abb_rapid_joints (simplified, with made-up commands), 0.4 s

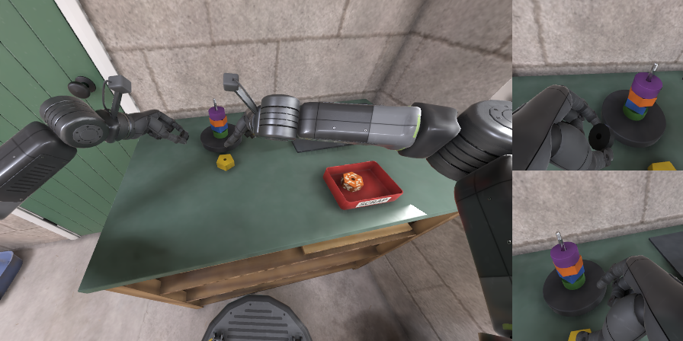R joints 108 21 -92 103 -131 61 -56, 567 86 100, 16 65 -75, 97 -24 1, 43, tips 15 7 125, 15 86 126, 6 44 73, -10 40 64, -22 39 56. L joints 68 65 -44 114 65 -60 79, 563 238 97, 22 -63 -74, -94 -33 0, 18, tips 14 -24 124, 15 -69 125, 6 -45 63, -10 -43 56, -22 -42 51. Torso joints 183. Base. Head 2 39. Camera 160 5 402, 66 3 -75, 3 -100 0
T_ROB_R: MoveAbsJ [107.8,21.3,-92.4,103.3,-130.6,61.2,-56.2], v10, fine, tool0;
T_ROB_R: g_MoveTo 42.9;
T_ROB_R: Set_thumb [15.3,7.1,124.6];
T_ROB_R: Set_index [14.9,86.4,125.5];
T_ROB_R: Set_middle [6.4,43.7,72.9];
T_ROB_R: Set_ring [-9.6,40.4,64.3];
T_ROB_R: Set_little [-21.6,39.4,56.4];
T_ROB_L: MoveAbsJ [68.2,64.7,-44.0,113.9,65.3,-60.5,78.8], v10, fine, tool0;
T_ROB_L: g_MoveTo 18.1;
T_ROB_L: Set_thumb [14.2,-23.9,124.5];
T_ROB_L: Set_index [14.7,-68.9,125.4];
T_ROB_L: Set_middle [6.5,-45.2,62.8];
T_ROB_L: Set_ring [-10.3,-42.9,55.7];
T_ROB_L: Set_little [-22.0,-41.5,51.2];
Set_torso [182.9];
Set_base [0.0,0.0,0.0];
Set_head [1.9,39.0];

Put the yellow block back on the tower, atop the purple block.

T_ROB_R: MoveAbsJ [105.1,25.0,-93.5,111.7,-133.9,59.5,-55.8], v150, fine, tool0;
T_ROB_R: g_MoveTo 42.7;
T_ROB_R: Set_thumb [15.3,7.3,124.6];
T_ROB_R: Set_index [14.9,86.6,125.5];
T_ROB_R: Set_middle [6.4,43.4,74.3];
T_ROB_R: Set_ring [-9.6,40.3,65.8];
T_ROB_R: Set_little [-21.6,39.4,58.7];
T_ROB_L: g_MoveTo 3.0;
T_ROB_L: Set_thumb [14.2,-35.1,122.3];
T_ROB_L: Set_index [16.7,-57.3,122.2];
T_ROB_L: Set_middle [6.5,-44.5,62.4];
T_ROB_L: Set_ring [-10.6,-42.4,56.0];
T_ROB_L: Set_little [-21.4,-41.7,52.0];
Set_base [0.2,0.0,0.0];
